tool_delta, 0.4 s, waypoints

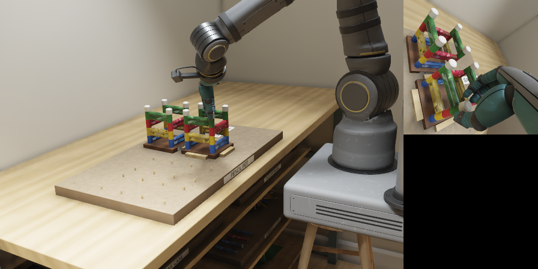R 5 291 1068, 7 99 7, -5 -7 100, 25, tips 13 20 104, 18 58 105, 3 59 105. Base. Camera 1230, -1 31 95, 100 5 0

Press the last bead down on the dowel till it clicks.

R495497486508509500501t500499500i500500500m500500500 B500500500
